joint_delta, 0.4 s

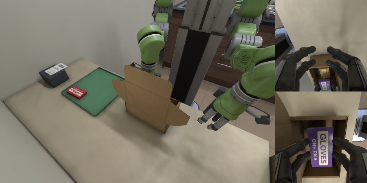R joints -21 -6 66 53 119 148 -40, 493 -42 114, -1 -1 -100, -100 -1 1, 51, tips 18 -34 146, 18 33 146, -18 34 146, -18 -33 146. L joints 9 -8 73 49 87 -164 -119, 506 220 150, -4 -20 -98, 99 -17 0, 25, tips 18 21 147, 18 -21 146, -18 -21 146, -18 21 146. Torso joints 679. Base. Camera 847 158 542, -57 -41 -71, -57 82 -2

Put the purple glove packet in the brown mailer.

R478532463501517483534485t500516496i500477494m500477494r500524494 L500500501499501500500501t500500500i500500500m500500500r500501500 B500500500
